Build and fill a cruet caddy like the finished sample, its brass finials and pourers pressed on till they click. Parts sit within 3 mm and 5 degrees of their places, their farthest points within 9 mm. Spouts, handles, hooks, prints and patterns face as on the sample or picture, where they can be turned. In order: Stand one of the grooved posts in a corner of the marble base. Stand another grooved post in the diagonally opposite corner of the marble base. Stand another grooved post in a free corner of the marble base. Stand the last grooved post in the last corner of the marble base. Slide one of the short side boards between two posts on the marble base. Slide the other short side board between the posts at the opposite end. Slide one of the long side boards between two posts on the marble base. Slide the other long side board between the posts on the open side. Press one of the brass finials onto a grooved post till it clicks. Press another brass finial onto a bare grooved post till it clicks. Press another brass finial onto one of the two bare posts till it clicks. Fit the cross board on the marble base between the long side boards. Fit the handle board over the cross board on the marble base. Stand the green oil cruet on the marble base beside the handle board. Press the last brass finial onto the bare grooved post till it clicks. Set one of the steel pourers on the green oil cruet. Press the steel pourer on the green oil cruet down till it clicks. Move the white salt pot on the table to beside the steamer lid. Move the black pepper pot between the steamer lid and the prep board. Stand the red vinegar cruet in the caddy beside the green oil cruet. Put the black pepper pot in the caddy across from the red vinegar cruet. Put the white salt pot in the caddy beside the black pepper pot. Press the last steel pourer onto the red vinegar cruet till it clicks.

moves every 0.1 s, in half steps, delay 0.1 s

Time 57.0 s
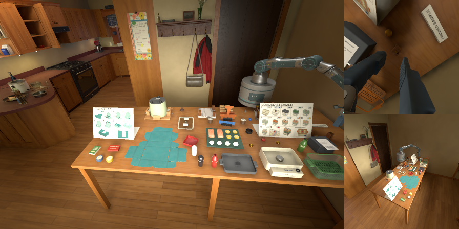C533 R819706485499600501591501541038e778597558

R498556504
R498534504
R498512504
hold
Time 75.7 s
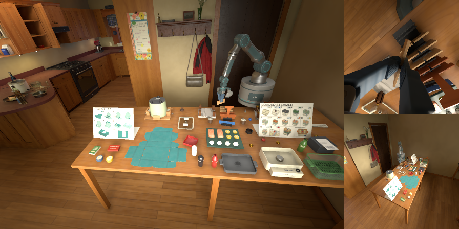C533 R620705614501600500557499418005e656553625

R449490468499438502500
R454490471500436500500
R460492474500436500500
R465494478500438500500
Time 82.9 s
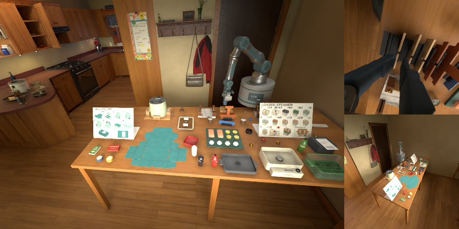C533 R635715614500600500487500401016e654556620

R513520504
R502512502500500500500
hold
hold
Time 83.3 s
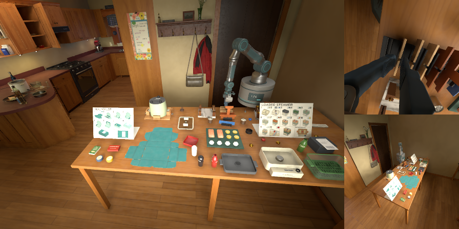C533 R637718614500600500486500401016e651560620

hold
R502512502
R502528502
R500538502
R502536502500500500496
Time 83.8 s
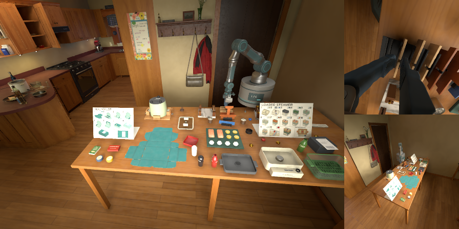C533 R637721615500600500486500401016e649562619

R503528504
R503518504
R503508504
hold
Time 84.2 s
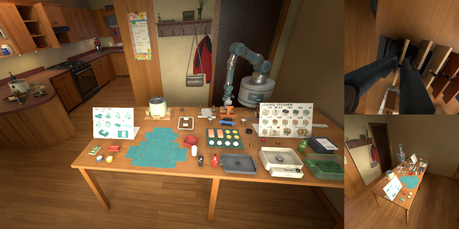C533 R637728615501600500486500401012e646569618

hold
R502498502500500500488
hold
hold
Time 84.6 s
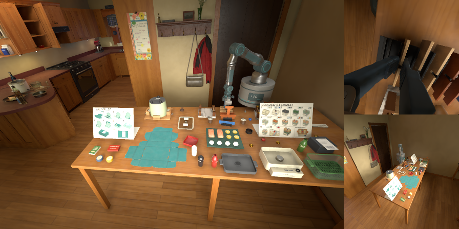C533 R637728615501600500486500401005e645569618

hold
hold
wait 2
R504478501
R502454502
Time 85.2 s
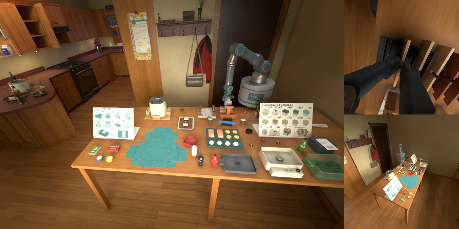C533 R637727615501600500486500401005e646568618

R496426501
R490414499
R474422500500492500500
R457444498500482500500
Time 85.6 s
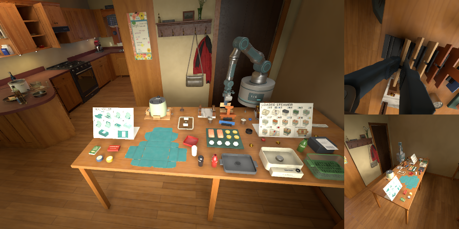C533 R634712615500600500488500401005e655554622

R441466497500464500500
R433480495500448500500
R418488494500440500500
R402490493500436500500
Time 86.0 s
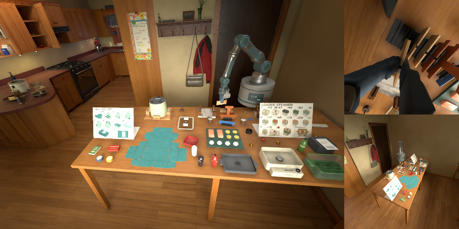C533 R622707614501600500516500401005e656553624

R395490495500436500500
R394490494499436502500
R394490493501434503500
R394490491501434503500
